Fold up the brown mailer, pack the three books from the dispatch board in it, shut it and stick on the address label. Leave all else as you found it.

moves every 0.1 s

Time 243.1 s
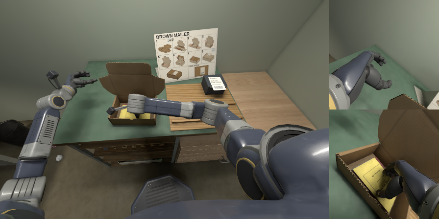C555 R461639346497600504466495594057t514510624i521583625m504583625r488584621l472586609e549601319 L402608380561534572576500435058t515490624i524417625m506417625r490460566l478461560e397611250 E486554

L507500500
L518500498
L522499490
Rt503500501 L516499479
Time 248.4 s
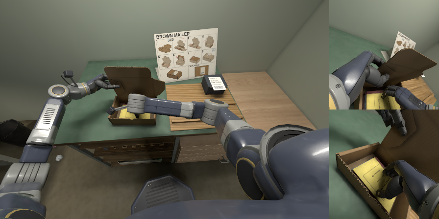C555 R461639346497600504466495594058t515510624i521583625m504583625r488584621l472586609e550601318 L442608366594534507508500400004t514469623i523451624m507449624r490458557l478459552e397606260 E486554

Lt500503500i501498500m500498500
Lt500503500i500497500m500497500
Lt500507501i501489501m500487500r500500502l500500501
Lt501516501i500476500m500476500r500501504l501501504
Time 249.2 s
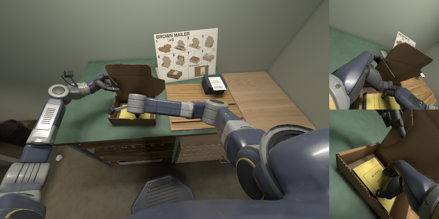C555 R461639346497600504466495594057t515510624i521583625m504583625r488584621l472586609e550601319 L442608366594535507508500400054t516494624i524425625m506424625r490459565l478460558e397606260 E486554

L497501499500499500500t501500500r500500505
L495501499500498500500t500498500r500500504l501500501
Rt503501501 L493500499500497499500t499496501r500500502
L492500498500497499500t499495501r500500499l500501501
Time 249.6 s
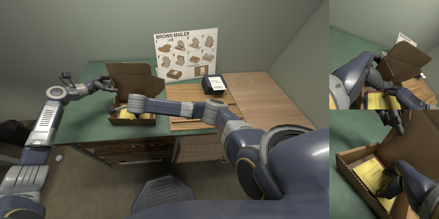C555 R461639346497600504466495594057t515511624i521583625m504583625r488584621l472586609e549601319 L439608366594534510511500401053t516493624i524425625m507425626r490459569l479460559e397607258 E486554

L492500498500498500500t499494501
L488501499500498501500t499494500r500500498
L483501499500498500500t498494500r500500498l501500500
L478501499500497500500t499488499i500505500m500506498r500500498l501500499
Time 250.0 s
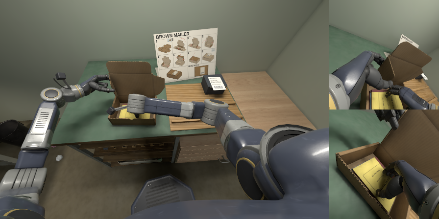C555 R461639346497600504466495594057t516511624i521583625m504583625r488584621l472586609e549601319 L434608365593534513514500401055t516492625i524423625m507423626r490459567l479461559e396607257 E486554

L475501499500497500500t500475496i499512498m499513496r500500497l501500497e494496495
L470501498t501462492i498518496m499519493r500500497
L464500498500499500500t501467493i498518496m499514496r500500497l501500497
Rt502501501 L465499493500500502500t499510502i501491502m500489503r500500502l500500502
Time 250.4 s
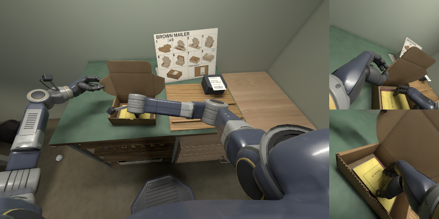C555 R461639346497600504466495594057t515511624i521583625m504583625r488584621l472586609e550601319 L420608364593535515516500401005t517460619i522439622m506440621r490460563l479461556e394605255 E486554

L472498485500502505500t497524505r500500502l500500502
L483498478500504508500
L494496474501505512500t499507501r500500501l500500502e489494483
L500495473501506514500t501500500e488493481
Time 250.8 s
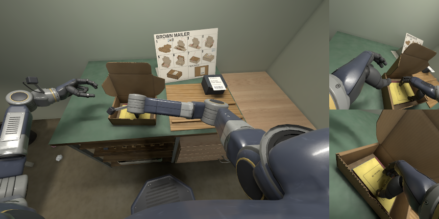C555 R461639346497600504466495594057t515511624i521583625m504583625r488584621l472586609e550601319 L414608353587548511510503401044t514484624i524425625m506425625r490460566l478461559e390603250 E486554

L502495473500506514500t501498500
L502496473500506514500
L501496473501507515500t500499500
L501497480501506512500
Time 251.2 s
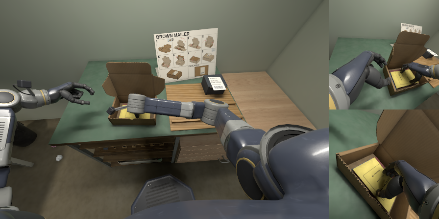C555 R461639346497600504466495594057t515511625i521583625m504583625r488584621l472586609e550601319 L414606342577563504501505400042t515482624i524425625m506425625r490460566l478461560e386601242 E486554

L501499491
hold
hold
hold
hold
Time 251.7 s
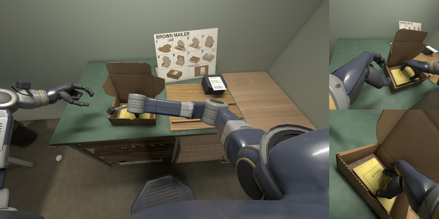C555 R461639346497600504466496594057t515511625i521583625m504583625r488584621l472586609e550601319 L414606340574567503499505400042t515482624i524425625m506425625r490460566l478461560e385600240 E486554

Rt502500501 L497501509500493495500t500504500i500496500m500496500
L494502517499486491500t500507500i500492500m500492500e504506498
L494503520499484490500t500507500
L494503520500484490500
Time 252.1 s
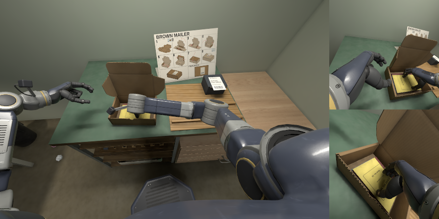C555 R461639346497600504466495594057t515510625i521583625m504583625r488584621l472586609e550601319 L413606345579560512512504401052t515486624i524419626m506419625r490460566l478461560e387603240 E486554

Rt502501500 L495503521500484489500i500499500
L497503522500484489500
L505503526502484490500
L514503529504484491500
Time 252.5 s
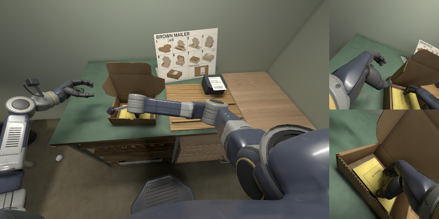C555 R461639346497600504466495594057t515510624i521583625m504583625r488584621l472586609e550601319 L412607357582545535539500408057t515489624i524417626m506417625r490460566l478461560e391608241 E486554

L520503529504486491500e511510507
Rt503501501 L523503525504490493500
L526502514502500496500
L527501503501509498500
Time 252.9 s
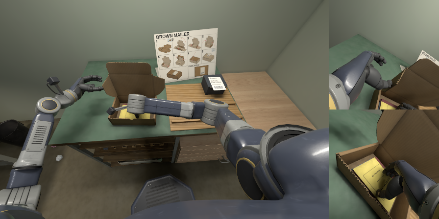C555 R461639346497600504466495594057t515511624i521583625m504583625r488584621l472586609e549601319 L421608367582535546549500413057t515489624i524417626m506417625r490460566l478461560e395611245 E486554

L523500502500515500500
L520501505500518500500
L519500508500519500500
L518500508500518500500
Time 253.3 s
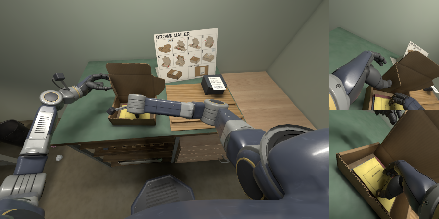C555 R461639346497600504466495594057t515511624i521583625m504583625r488584621l472586609e550601319 L431608368591534524526500403057t515489624i524417626m506417625r490460566l478461560e396608255 E486554

L511500505500511500500
L504500502500504500500
hold
hold
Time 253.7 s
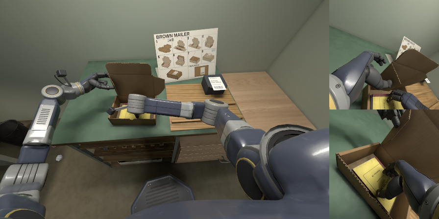C555 R461639346497600504466495594057t515511624i521583625m504583625r488584621l472586609e550601318 L434608369593534515516500401057t515489624i524417626m506417625r490460566l478461560e397606259 E486554

Rt502502502
L500501500t501501501
hold
L500502500
Rt502501500 Lt501500500
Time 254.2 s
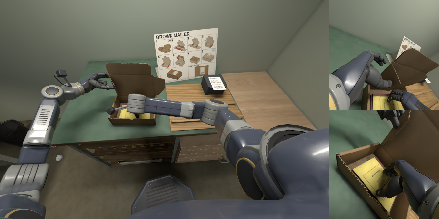C555 R461639346497600504466495594057t515511625i521583625m504583625r488584621l472586609e549601319 L433608369593534515516500401058t515490625i524417626m506417625r490460566l478461560e397606259 E486554

hold
hold
Lt500499499
L502501501t500497500i500505500m500505501
L504501501500501500500t499496500
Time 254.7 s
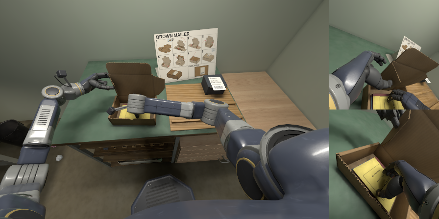C555 R461639346497600504466495594057t515511624i521583625m504583625r488584621l472586609e550601319 L434608369593534515516500401056t516489624i524418626m506418625r490460566l478461560e397606259 E486554

L506501500t499495500i500505500m500505500
L506501500500501500500i500505500m500506500
Rt502500501 L506501500500502500500t500501500i500505500m500506500
L507501500500502500500t500502500i500505500m500505500e498497502
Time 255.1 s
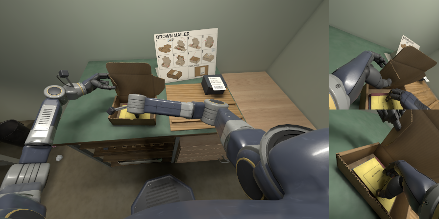C555 R461639346497600504466495594057t515511624i521583625m504583625r488584621l472586609e550601319 L436608369593534513513500401045t515486624i524425626m506426626r490460566l478461560e397607260 E486554

L507501501i500506500m500506500e498497502
L506500500500501500500i500506500m500506500e500499502
L507500500500502500500i500506500m500506500
Rt502501500 L507501500500502500500i500506500m500506500
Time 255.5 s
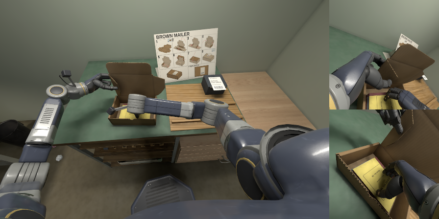C555 R461639346497600504466495594057t515511625i521583625m504583625r488584621l472586609e550601319 L439609368593534510511500401040t514488624i524432626m506433626r490460566l478461560e397606261 E486554

L506501500i500506500m500506500
L506501500500501500500i500506500m500506500
Rt502500501 L507501500500502500500i500506500m500506500
L507501500500502500500i500506500m500506500
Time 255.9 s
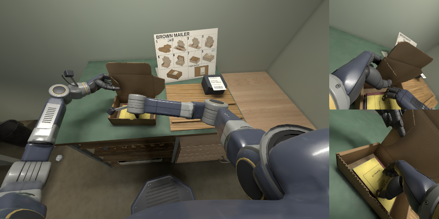C555 R461639346497600504466495594057t515511624i521583625m504583625r488584621l472586609e550601318 L441609368594534508508500400033t515488624i524440626m506440626r490460566l478461560e398606261 E486554

L505500501i500506500m500501500
L504500500t501490500i499504499m500504498l501500499
Rt503501501 Lt502477496i498508496m500509495r500499498l501500498
Lt503466492i497513493m499514492r500500497l501500497
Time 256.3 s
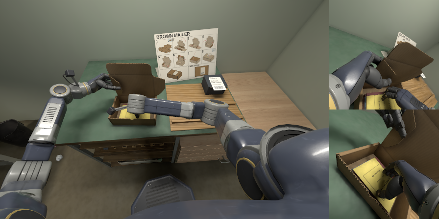C555 R461639346497600504466496594058t515510624i521583625m504583625r488584621l472586609e550601318 L442609368594534508508500400022t515480624i524444625m506443625r490460565l479461559e398606261 E486554

Lt502471492i497515493m499515492r500500497
Lt501480494i497515494m499517492r500500497l501500497
Rt503502501 L502500500i497515495
Lt501480493i496515495m499516493r500499497l501499498
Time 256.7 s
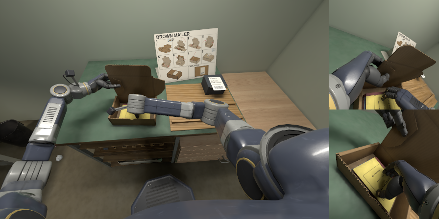C555 R461639346497600504466495594058t515510624i521583625m504583625r488584621l472586609e550601318 L442609368594534508508500400003t515468622i523451623m506449623r490460561l479461556e398606261 E486554

Lt502478492i496514494m499516492r500499497l500500498
Ll500500498
hold
Lt502476491i497513494r500499498l500499498
hold
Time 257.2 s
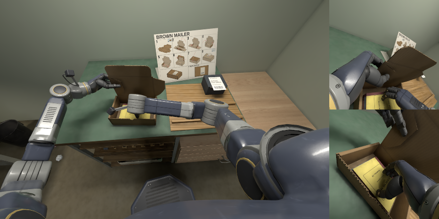C555 R461639346497600504466495594057t515511624i521583625m504583625r488584621l472586609e550601318 L442609368594534507508500400003t515470623i522452624m506451624r490459557l479460552e398606262 E486554

hold
Lr499499499l500499499
hold
Rt503502502
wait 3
Rt503502500
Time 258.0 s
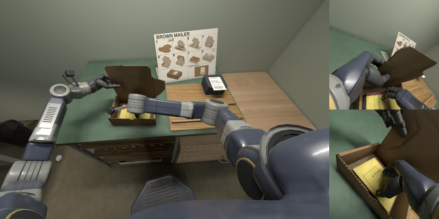C555 R461639346497600504466496594057t515511625i521583625m504583625r488584621l472586609e550601319 L442609368594534507508500400003t515470623i522453624m506451624r490458556l478459551e398606262 E486554

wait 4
Lt501476491i497512494r500499500l500499500
hold
hold
Rt503501500
hold
hold
hold
Rt503501501
hold
Rt503501502
hold
Rt503502502
hold
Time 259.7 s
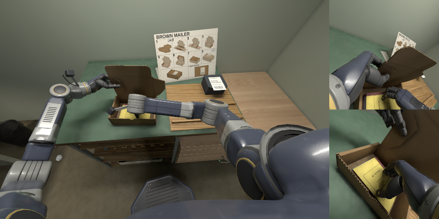C555 R461639346497600504466495594057t515511625i521583625m504583625r488584621l472586609e550601319 L442609368594534507508500400003t514470623i522452624m506451624r490457556l478458551e398606262 E486554

hold
Lt500476491
Rt503501500
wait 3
Lt499483495i498509496m499511494
Lt500494499i500503499m500504498
Lt500501500i500499500m500499500
Lt500502500i500498500m500498500
Lt500503500i500497500m500497500
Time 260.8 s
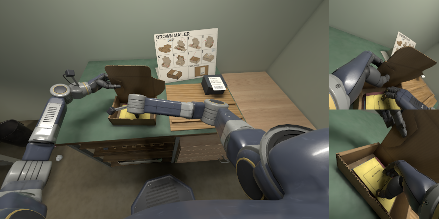C555 R461639346497600504466495594057t515511624i521583625m504583625r488584621l472586609e550601318 L442609368594534507508500400008t514473623i522450625m506449625r490457556l478458551e398606262 E486554

Lt500504500i500495501m500496500
Rt503501501 Lt501511500i501479501m500479501r500502504l501502502
Lt501517500i500477500m499475499r500501504l500501503
Lt502516500i500485499m500482500r500502507l500501504
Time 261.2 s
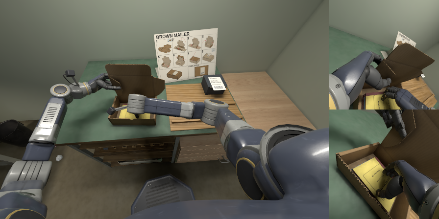C555 R461639346497600504466495594057t515511624i521583625m504583625r488584621l472586609e550601319 L442609368594534507508500400037t514484624i523433626m506431625r490458558l478459553e398606262 E486554

Lt502511500i501492500m500494500r500501506l500501503
Lr500501505l502502504
L499501499r500500505l501501504
L495501498500499500500t500498501r500500506l501501503
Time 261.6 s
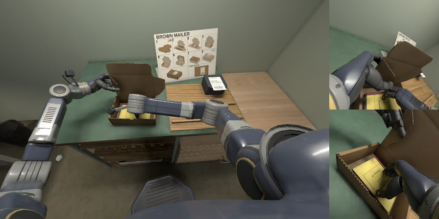C555 R461639346497600504466495594057t515511624i521583625m504583625r488584621l472586609e550601319 L442609368594534507508500400055t516495624i524425626m506425625r490459564l479461558e398606261 E486554

L493501497500497500500t499496501r500500506l500500502
Rt502501501 L491500497t499495501r500500501
L491500497500498500500t499494501r500500498
L490500498500497500500t499494500r500500498
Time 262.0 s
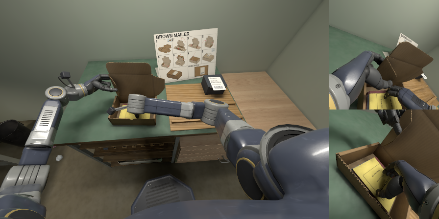C555 R461639346497600504466495594057t516511624i521583625m504583625r488584621l472586609e549601319 L438609366593534511511500401051t515491625i524425626m506425625r490460568l479461560e397607259 E486554

L488501499t499495500r500500498
L484501499500498500500t500496500
L481500500500498500500t500499500
L480500499499498500500
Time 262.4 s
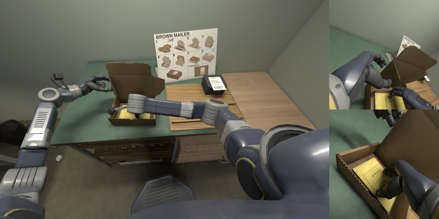C555 R461639346497600504466495594057t515511624i521583625m504583625r488584621l472586609e549601319 L430609366593534514515500401046t515486625i524425626m506425625r490460566l479461560e396607257 E486554

L475500498e493494498
L470500497500499500500t500498500e492493498
L480500498t500496500
Rt501501501 L493500499t500495500
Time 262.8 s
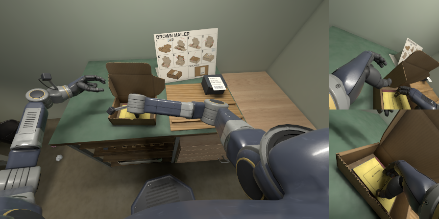C555 R461639346497600504466495594057t515511624i521583625m504583625r488584621l472586609e550601319 L421609365593534515516500401044t515484625i524425626m506425625r490460566l479461560e394605256 E486554

hold
Rt502501500
hold
L501501501
L497500492500502501500
